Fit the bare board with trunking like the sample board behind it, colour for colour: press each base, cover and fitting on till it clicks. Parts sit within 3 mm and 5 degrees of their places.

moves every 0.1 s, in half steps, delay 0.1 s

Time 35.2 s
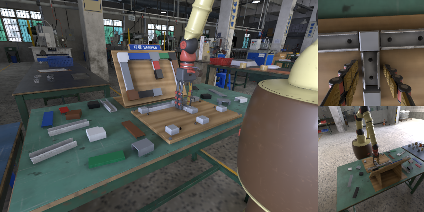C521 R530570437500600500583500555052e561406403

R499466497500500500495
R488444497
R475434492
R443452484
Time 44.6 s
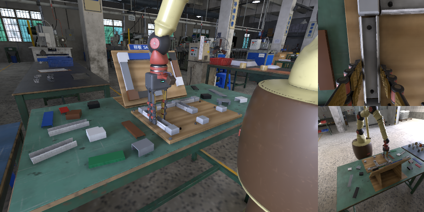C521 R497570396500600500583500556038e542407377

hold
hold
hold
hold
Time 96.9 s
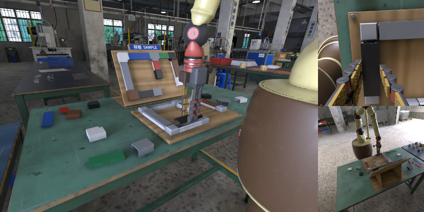C521 R526562387500600500445500583035e561395372

R504514500
R502514501
R503516499
R503516499
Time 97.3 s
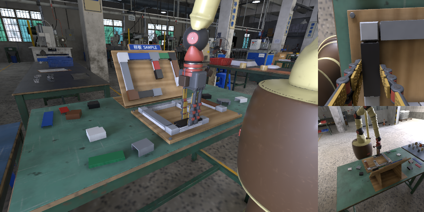C521 R527566387501600500444501583035e559398373

R503512499501500503500
R504512500
R504514500
R504516500
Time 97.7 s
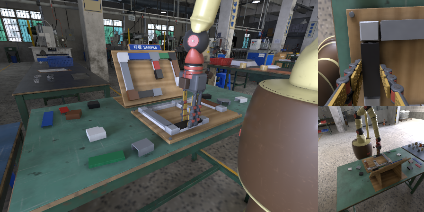C521 R527567387500600500444500583035e557399373

hold
hold
R503510499
R503502499500500500517
hold
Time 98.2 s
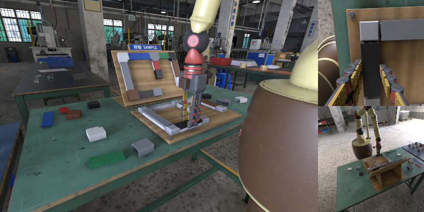C521 R527567387500600500444500583035e557399373

hold
hold
hold
hold
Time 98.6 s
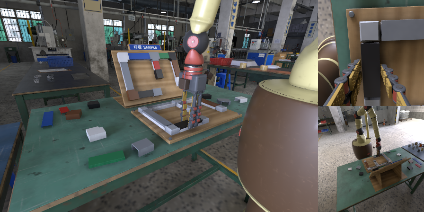C521 R527568387500600500444500583043e557400373

hold
hold
R502496501
R502496501
hold
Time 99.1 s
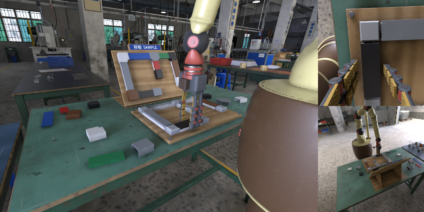C521 R527568387500600500444500583052e557399373

hold
R502484501
R501470498
R489452490
R475446479500502500500
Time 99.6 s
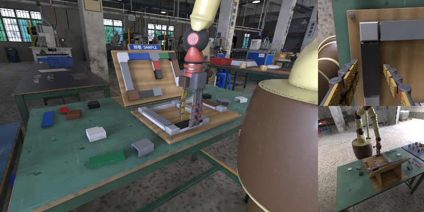C521 R526565387500600500444500583052e559397372

R447460462500506500500
R425482444500508500500
R407496434498508499500
R401498429497508501500
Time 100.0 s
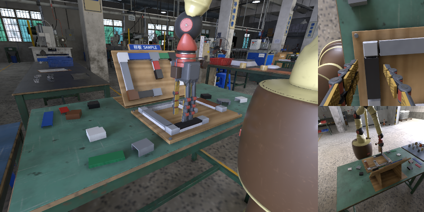C521 R516557379500600501447499585052e559394365

R402498427499508502500
R404496428499508502500
R404498428497508501500
R402502427497508501500
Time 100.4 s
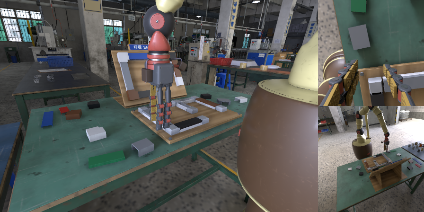C521 R494557364501600501453499588052e548398357

R401508429498508504500
R403514429498508504500
R413516436497508501500
R428516446497506501500
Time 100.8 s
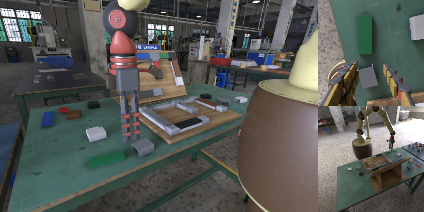C521 R473559349500600501458499591052e536406349

R455510465
R480504482498502504500
R494498493
hold
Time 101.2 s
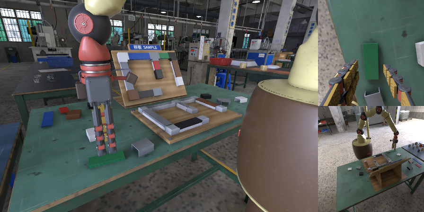C521 R462563341501600500461500592052e529412345

hold
R502498501
R502500501
R501510503
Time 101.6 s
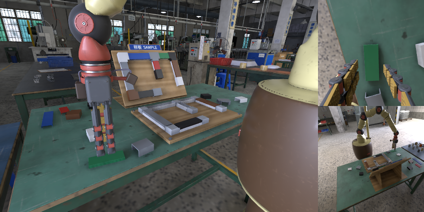C521 R462563341500600500461500592052e529412345

R501522503
R501536503
R501542503
R502536501
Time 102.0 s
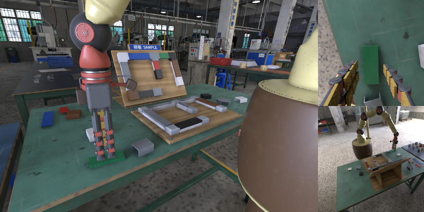C521 R461568341500600500461500592052e527416345

R503524499
R503508499
hold
hold
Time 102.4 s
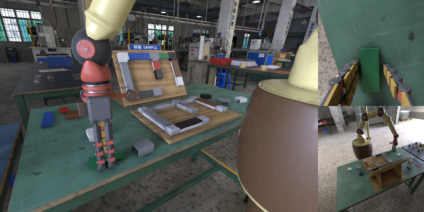C521 R461574341500600500461500592052e524420345

R504498502500500500460
R504498502500500500490
R504498500500500500490
R504498500500500500490
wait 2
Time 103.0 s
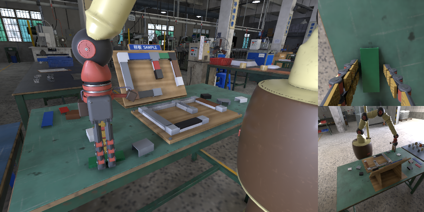C521 R461574341500600500461500592051e524420345

R503498499500500500460
R503498499500500500490
R502498501500500500460
R502498501
